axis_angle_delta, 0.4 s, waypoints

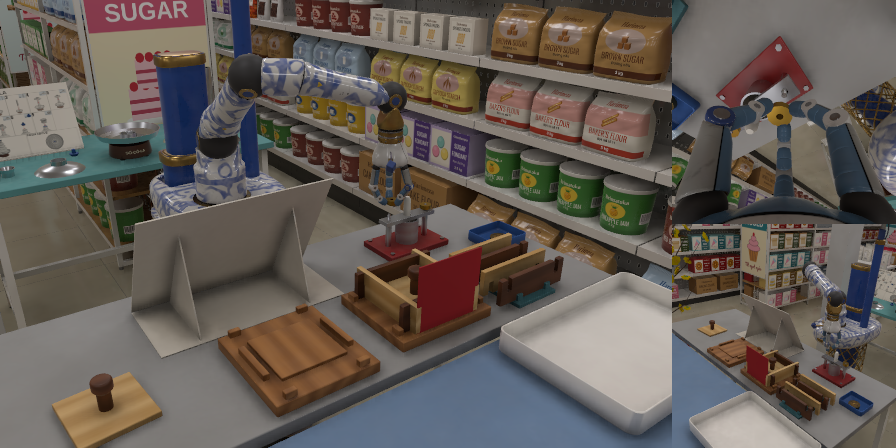R 466 273 143, -1 2 -100, -92 -39 0, 22, tips 0 -23 147, 13 8 146, -17 10 146. Base. Camera 1561 -616 700, -76 51 -41, 56 83 -1

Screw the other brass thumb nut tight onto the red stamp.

position: 0.2 -0.5 -0.7; gripper: 0.7; thumb: 0.0 0.9 -0.3; index: -0.7 -0.7 -0.4; middle: 0.8 -0.6 -0.4
